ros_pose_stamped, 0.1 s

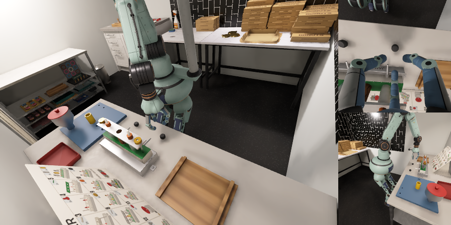R 311 249 914, 0 0 -100, 42 91 0, 42, tips 0 -29 146, 25 15 146, -25 15 147. Base. Camera 633 653 1397, -54 -53 -65, -58 79 -17
pose: {position: {x: 0.3110, y: 0.2487, z: 0.9144}, orientation: {x: 0.213, y: 0.977, z: -0.001, w: 0.002}}
gripper: {position: 0.0421}
thumb: {thumb_x: 0.0000, thumb_y: -0.0290, thumb_z: 0.1465}
index: {index_x: 0.0254, index_y: 0.0146, index_z: 0.1463}
middle: {middle_x: -0.0248, middle_y: 0.0147, middle_z: 0.1467}
base: {forward: 0.0000, left: 0.0000, turn_left: 0.000}

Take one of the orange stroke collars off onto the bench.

pose: {position: {x: 0.3244, y: 0.2471, z: 0.9654}, orientation: {x: 0.213, y: 0.977, z: -0.003, w: 0.001}}
gripper: {position: 0.0419}
thumb: {thumb_x: 0.0000, thumb_y: -0.0296, thumb_z: 0.1464}
index: {index_x: 0.0255, index_y: 0.0147, index_z: 0.1463}
middle: {middle_x: -0.0249, middle_y: 0.0149, middle_z: 0.1468}
